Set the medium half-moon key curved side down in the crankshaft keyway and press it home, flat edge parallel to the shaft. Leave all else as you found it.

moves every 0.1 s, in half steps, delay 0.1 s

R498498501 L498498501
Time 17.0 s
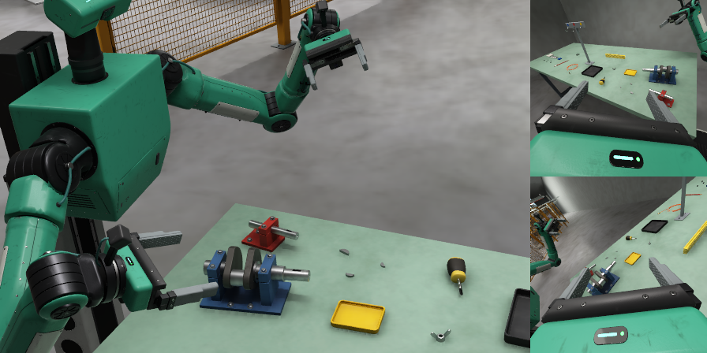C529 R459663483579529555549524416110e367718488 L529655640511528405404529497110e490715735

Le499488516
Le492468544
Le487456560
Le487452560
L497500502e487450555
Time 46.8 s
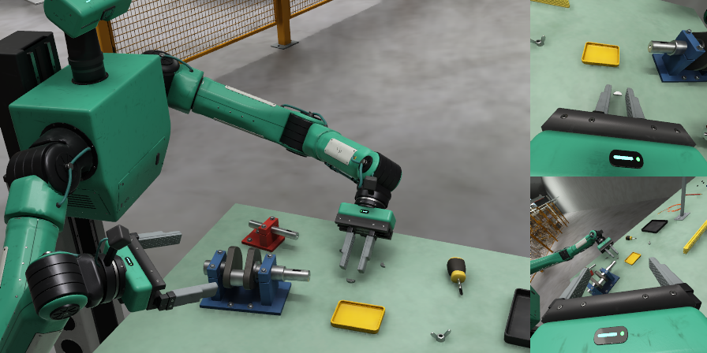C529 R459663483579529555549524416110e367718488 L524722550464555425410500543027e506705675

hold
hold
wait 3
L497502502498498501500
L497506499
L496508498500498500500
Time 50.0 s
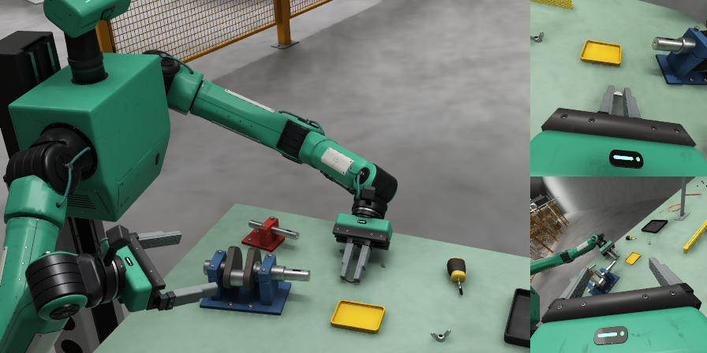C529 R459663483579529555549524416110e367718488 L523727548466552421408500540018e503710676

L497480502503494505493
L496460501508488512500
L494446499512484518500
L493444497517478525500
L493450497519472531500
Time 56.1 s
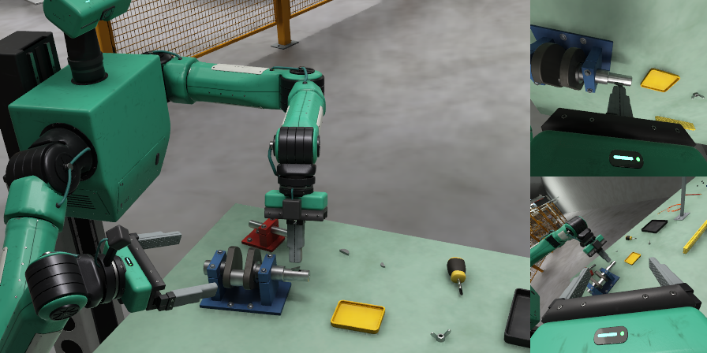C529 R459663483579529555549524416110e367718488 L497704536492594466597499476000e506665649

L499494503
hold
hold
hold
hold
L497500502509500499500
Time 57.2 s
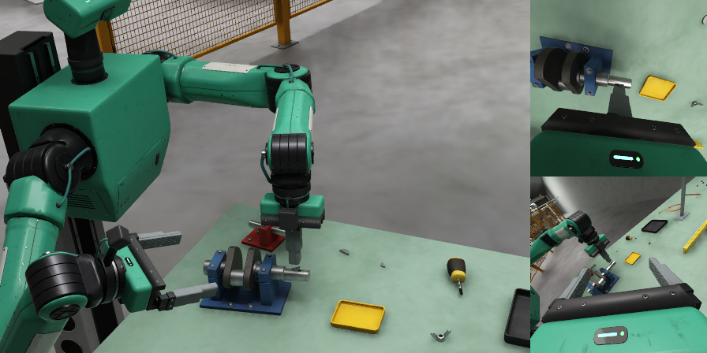C529 R459663483579529555549524416110e367718488 L496705536498600491597500475000e498658636

L499512506514500495500
L498514504
L499514503
L499516503
L497522502500500500500
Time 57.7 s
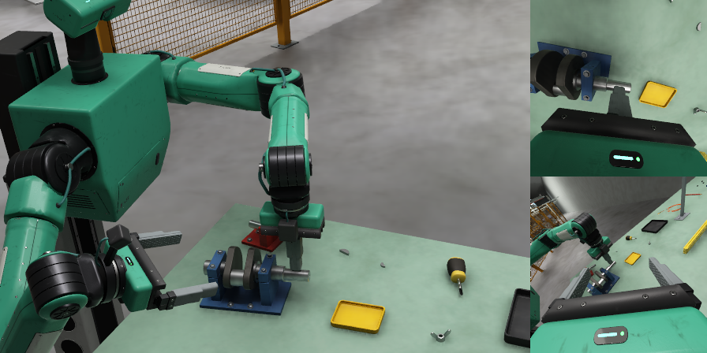C529 R459663483579529555549524416110e367718488 L497708536500600500597500476000e494657630

L497524502
L498526501
L498530501
L498532501
hold
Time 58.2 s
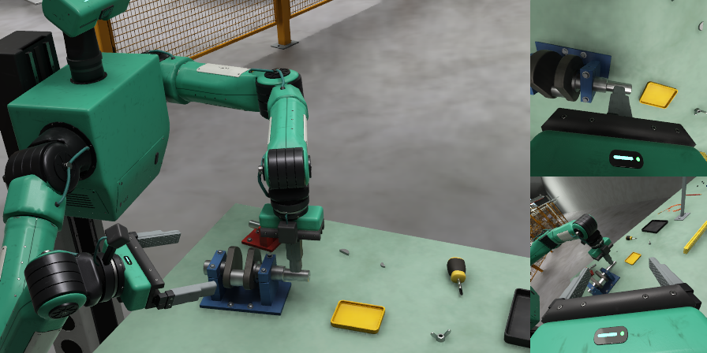C529 R459663483579529555549524416110e367718488 L497709536501600499597499476000e494658630

hold
L498522504
L498514504
L498506504
L498498504500500500523
L498496504
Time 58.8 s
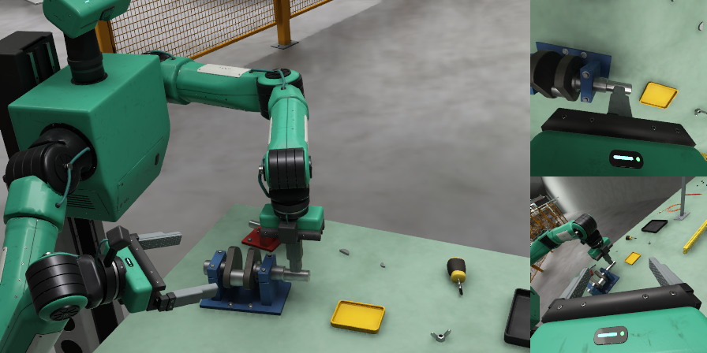C529 R459663483579529555549524416110e367718488 L497709536500600500597500476000e494658630

hold
hold
hold
L498502501
L498506501500500500491
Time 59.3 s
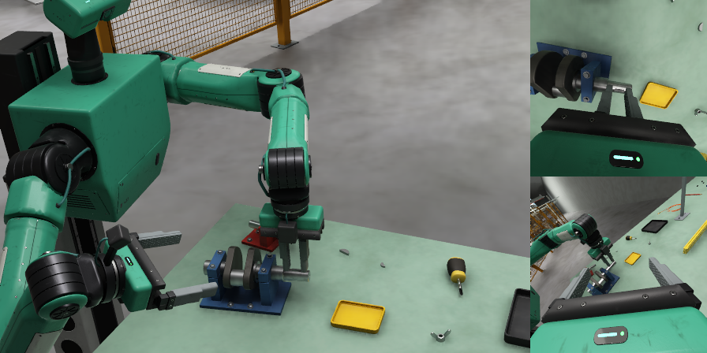C529 R459663483579529555549524416110e367718488 L496709537500600500597500476023e494658630

hold
hold
hold
L495500503500500500495
L495498503
L495496503
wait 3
L496498505498500501510
L496500505498500501506
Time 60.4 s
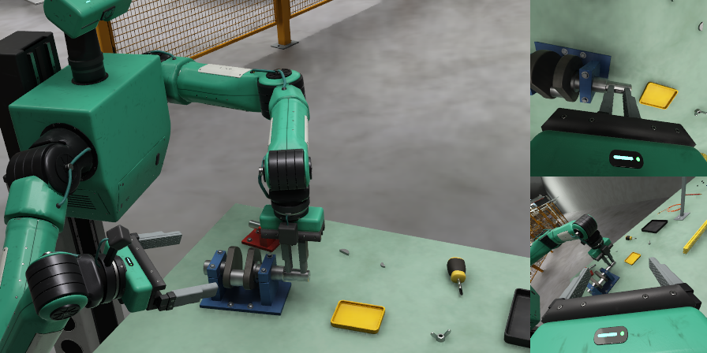C529 R459663483579529555549524416110e367718488 L497709536501600500597499476017e494658630

hold
hold
L499496503500500500504
L499484503
L497468507494500502510
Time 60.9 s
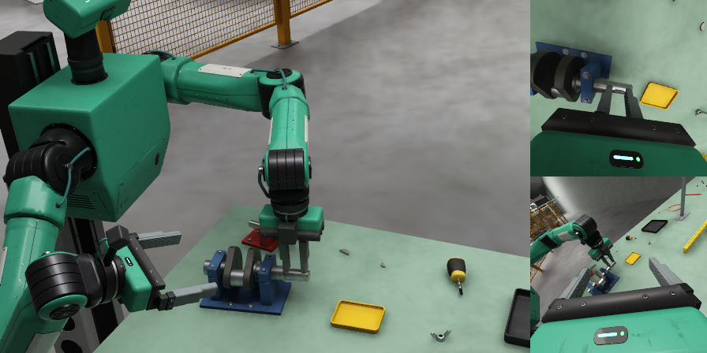C529 R459663483579529555549524416110e367718488 L497709536500600499597499476026e495658630

L499454516483500504500
L505452521473500506509
L507454524467500508500
L505454525464500510509
L504454527464500510500e539508578
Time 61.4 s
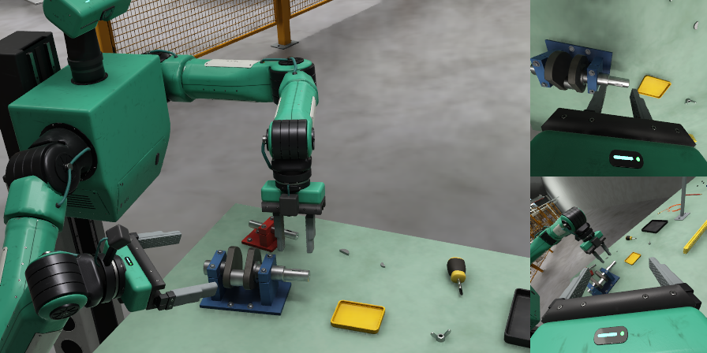C529 R459663483579529555549524416110e367718488 L497700539497599484597499476045e503656643

L504456527465500509500e532484582
L501462523470502509500e523476569
L501468519477502509500e516494552
L500484510486500505500e508502526
Le502502506
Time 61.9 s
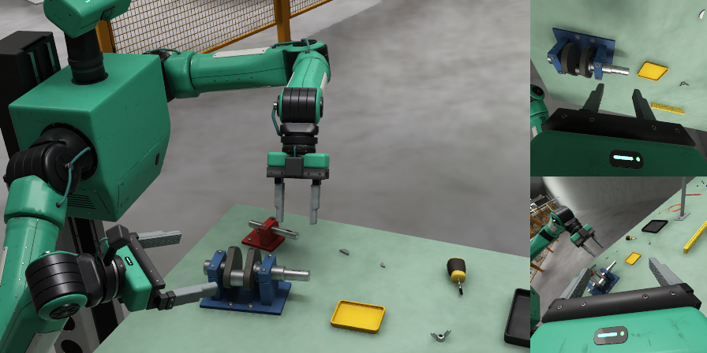C529 R459663483579529555549524416110e367718488 L499688546489587453597500476054e511654664

hold
hold
hold
hold
L499498503
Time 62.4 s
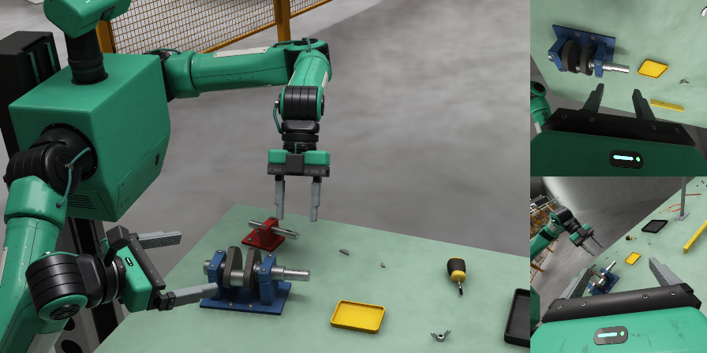C529 R459663483579529555549524416110e367718488 L499688546488586451597499476054e511654665

hold
hold
hold
hold
hold
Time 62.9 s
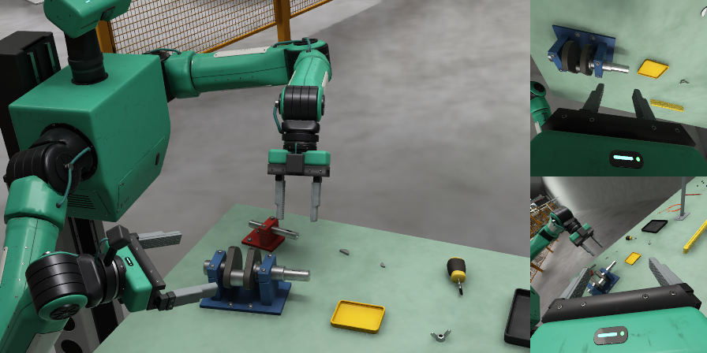C529 R459663483579529555549524416110e367718488 L499688546488586451597499476054e511654665

done
